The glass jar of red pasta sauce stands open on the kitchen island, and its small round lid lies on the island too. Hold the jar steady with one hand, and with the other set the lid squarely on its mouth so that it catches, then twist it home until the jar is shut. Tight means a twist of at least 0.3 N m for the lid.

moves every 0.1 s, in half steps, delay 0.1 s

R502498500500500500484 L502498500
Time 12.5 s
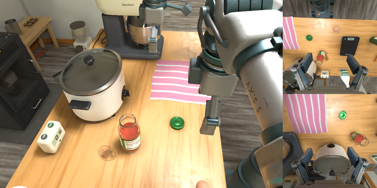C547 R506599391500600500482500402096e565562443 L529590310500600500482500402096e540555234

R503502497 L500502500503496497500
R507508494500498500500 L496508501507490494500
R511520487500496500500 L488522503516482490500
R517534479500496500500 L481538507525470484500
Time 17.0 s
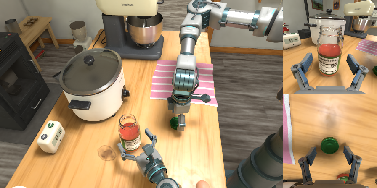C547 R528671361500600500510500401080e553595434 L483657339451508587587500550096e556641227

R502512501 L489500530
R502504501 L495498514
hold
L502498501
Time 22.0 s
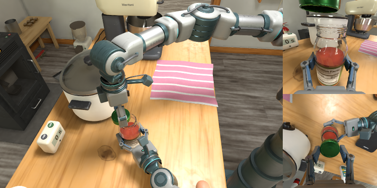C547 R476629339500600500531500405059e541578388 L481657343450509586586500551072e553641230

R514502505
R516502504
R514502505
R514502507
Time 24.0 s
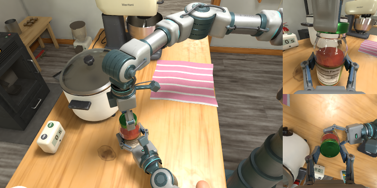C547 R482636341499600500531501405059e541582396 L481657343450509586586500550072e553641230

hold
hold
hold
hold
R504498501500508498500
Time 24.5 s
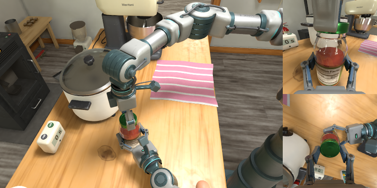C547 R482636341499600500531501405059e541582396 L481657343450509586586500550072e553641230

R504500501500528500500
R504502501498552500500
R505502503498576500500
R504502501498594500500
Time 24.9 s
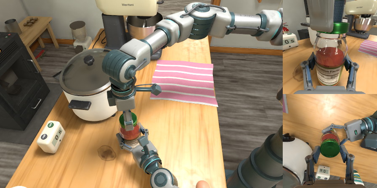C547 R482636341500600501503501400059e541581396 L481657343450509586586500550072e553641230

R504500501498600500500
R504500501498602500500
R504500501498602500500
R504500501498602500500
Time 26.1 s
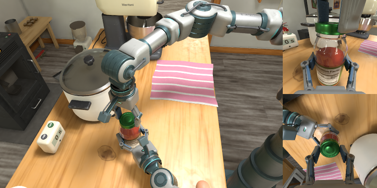C547 R482637341501600500421500562059e541579395 L481657343450508586587500550072e553641230

R504500501500602500500
R504500501500602500500
R504502501500600500500
R504502501500602500500
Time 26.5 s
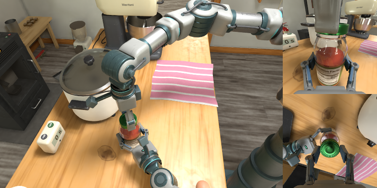C547 R482637341501600500486501599059e542579395 L481657343450509586587500550072e553641230

R504500501500602500500
R504500501500600500500
R504500501500600500500
R504500501500592500500
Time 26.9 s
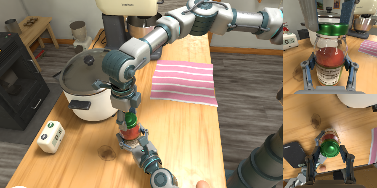C547 R482637341500600499557501582059e542577395 L481657343450509586587500550072e553641230

R504500501500578500500
R504500501500560500500
R504500501500540500500
R504500501500526500500
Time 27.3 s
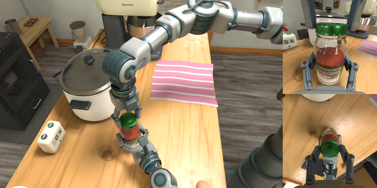C547 R482637341500600500590501543059e542576395 L481657343451509587587500549072e553641230

hold
hold
R503500503500502498515 L502496500500496500514
R503498503
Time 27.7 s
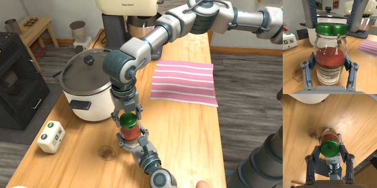C547 R482637341499600500593501537059e542576395 L481657343451509587587500549072e552641230

R502496501500500500500 L504498499
R504492501 L506498499
R504488501 L507494496
R504482501500502500522 L510490491500500500509
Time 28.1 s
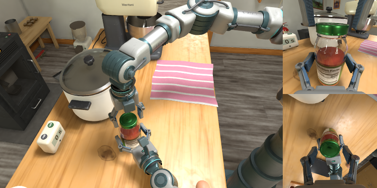C547 R482637341500600500593500538074e542576395 L481657342450509586586500550086e553641229

R504466501 L518486475
R504448501 L527482458
R504432501 L535480444
R504422501 L539480435
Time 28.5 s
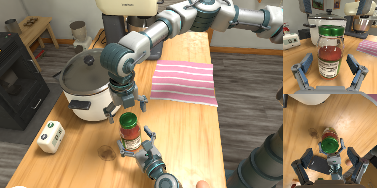C547 R482628341500600500593500537096e543571394 L486654335450509586586500550095e559638221

R504424501 L539482435
R505430503 L537484441
R503448503 L527488458e542498471
R503468503 L517492475e528506487
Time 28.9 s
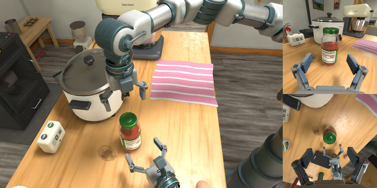C547 R482614340500600500593500537096e544566392 L493652322450509586586500550095e567634212

R503486503
L502496500
hold
hold
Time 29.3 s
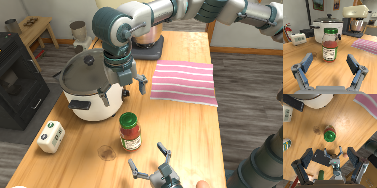C547 R482611341500600500593500537096e545564391 L495651319450509586587500550095e571635210

R505496503
hold
hold
hold
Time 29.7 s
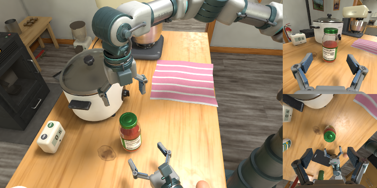C547 R482610341500600500593500537096e545564391 L495651319450509586587500550095e571635210

hold
hold
hold
hold
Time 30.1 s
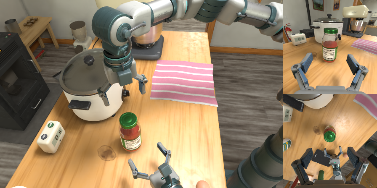C547 R482610341500600500593500537096e545564391 L495651319450509586587500550095e571635210

done
